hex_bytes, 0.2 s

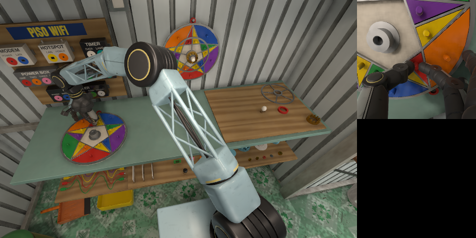R -473 687 595, 1 100 -3, -87 2 50, 6, tips 0 -16 175, 30 94 176, 0 13 178, -30 100 175. Base. Camera 723, 0 75 66, 100 0 0

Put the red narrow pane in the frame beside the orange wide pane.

80C7F28167C27C2800FFF800800800800800800800800800800800800800800800
